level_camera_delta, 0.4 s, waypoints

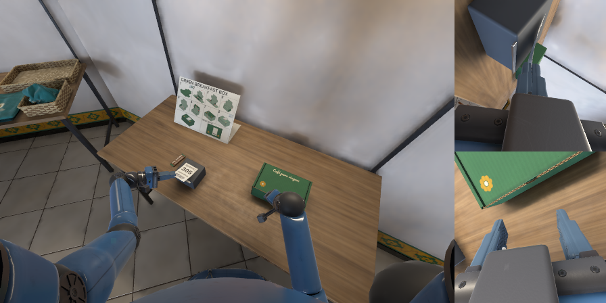R 193 729 302, 2 92 40, 69 28 -67, 70. L -263 769 460, 87 34 36, 21 -91 36, 0. Base. Camera 880, 0 79 62, 100 0 0

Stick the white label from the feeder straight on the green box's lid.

R597501558484485493457 L548467497505505497500 B500500500
